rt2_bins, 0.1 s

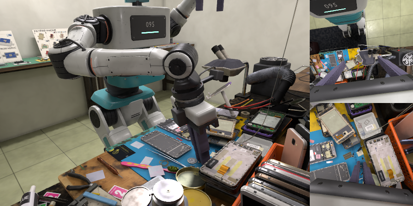R 599 -253 15, 11 23 -97, 91 -42 0, 12. L 380 88 386, 0 0 -100, 0 100 0, 128. Camera 843 -653 341, -67 65 -36, 70 71 -3

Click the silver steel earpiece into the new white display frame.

0 128 128 128 128 128 128 241 128 128 128 128 128 128 0
